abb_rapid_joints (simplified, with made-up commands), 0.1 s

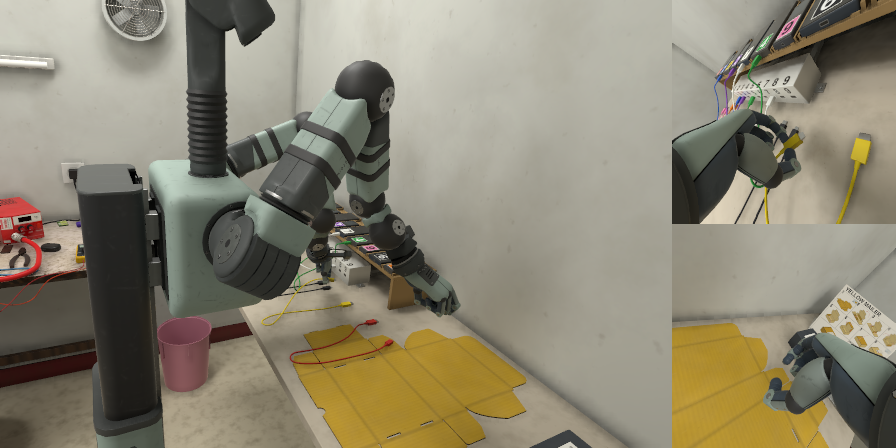R joints 148 -5 27 130 45 3 85, 460 -187 197, 26 14 -95, 47 -88 0, 14, tips 14 21 91, 14 58 92, 5 36 63, -8 34 55. L joints 118 5 20 121 52 21 73, 446 252 54, 10 -7 -99, -52 -85 0, 2, tips 15 -28 91, 18 -48 92, 5 -38 53, -9 -35 47. Torso joints 750. Base. Camera -116 -769 647, 46 82 -33, 88 -47 8
T_ROB_R: MoveAbsJ [147.9,-5.0,26.5,130.3,45.4,2.9,84.5], v10, fine, tool0;
T_ROB_R: g_MoveTo 13.8;
T_ROB_R: Set_thumb [14.1,20.8,90.6];
T_ROB_R: Set_index [14.3,58.1,91.8];
T_ROB_R: Set_middle [5.4,36.4,62.5];
T_ROB_R: Set_ring [-8.1,34.0,55.5];
T_ROB_L: MoveAbsJ [118.2,4.7,20.4,121.1,52.4,21.0,73.4], v10, fine, tool0;
T_ROB_L: g_MoveTo 2.2;
T_ROB_L: Set_thumb [15.1,-28.2,90.5];
T_ROB_L: Set_index [17.6,-47.9,92.2];
T_ROB_L: Set_middle [5.4,-38.1,52.8];
T_ROB_L: Set_ring [-9.0,-35.5,46.9];
Set_torso [750.3];
Set_base [0.0,0.0,0.0];

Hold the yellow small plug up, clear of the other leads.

T_ROB_R: MoveAbsJ [147.5,-8.1,29.0,127.7,48.2,-7.5,91.6], v150, fine, tool0;
T_ROB_R: g_MoveTo 13.4;
T_ROB_R: Set_thumb [14.2,20.6,90.6];
T_ROB_R: Set_middle [5.4,36.4,62.6];
T_ROB_R: Set_ring [-8.1,34.0,54.7];
T_ROB_L: MoveAbsJ [121.1,11.9,14.1,126.8,45.2,32.1,59.8], v300, fine, tool0;
T_ROB_L: g_MoveTo 0.0;
T_ROB_L: Set_thumb [16.6,-37.9,86.2];
T_ROB_L: Set_index [17.5,-38.4,86.7];
T_ROB_L: Set_ring [-9.0,-35.5,46.8];
